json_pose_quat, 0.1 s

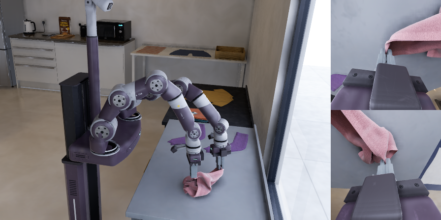R 460 -110 921, 7 0 -100, 29 -96 2, 4. L 582 62 881, 8 0 -100, -90 -42 -7, 7. Base. Camera 537 -1340 1723, -16 92 -37, 98 19 4
{"right": {"position": [0.460, -0.110, 0.921], "rotation": [0.005, 0.988, 0.149, 0.037], "gripper": 0.004}, "left": {"position": [0.582, 0.062, 0.881], "rotation": [0.021, -0.843, 0.537, -0.035], "gripper": 0.007}, "base": [0.000, 0.000, 0.000]}

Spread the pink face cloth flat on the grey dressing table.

{"right": {"position": [0.481, -0.111, 0.960], "rotation": [0.017, 0.976, 0.204, 0.080], "gripper": 0.000}, "left": {"position": [0.586, 0.071, 0.925], "rotation": [0.047, -0.828, 0.554, -0.069], "gripper": 0.008}}
